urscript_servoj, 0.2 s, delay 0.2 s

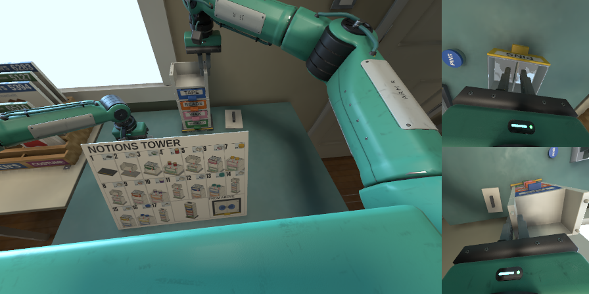R joints 98 10 -86 63 -85 98 -126, 700 -10 267, 0 0 -100, 0 100 0, 12. L joints 87 52 -106 102 84 -72 52, 571 290 21, 0 -1 -100, -1 100 -1, 23. Torso joints 555. Base. Head -6 54. Camera 129 -6 586, 58 -6 -81, -11 -99 0
servoj([1.7164, 0.1661, -1.5088, 1.0998, -1.4863, 1.7081, -2.2025]) # right
rq_move(228) # right
servoj([1.5189, 0.9043, -1.8522, 1.7786, 1.4706, -1.2578, 0.9073]) # left
rq_move(203) # left
set_torso([0.555])
set_base([0.000, 0.000, 0.0000])
set_head([-0.1053, 0.9438])

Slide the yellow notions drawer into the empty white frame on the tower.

servoj([1.7165, 0.1646, -1.5092, 1.0972, -1.4860, 1.7093, -2.2036]) # right
rq_move(196) # right
servoj([1.5185, 0.9045, -1.8509, 1.7767, 1.4726, -1.2585, 0.9133]) # left
rq_move(255) # left
set_base([0.000, 0.000, 0.0004])
set_head([-0.1039, 0.9439])
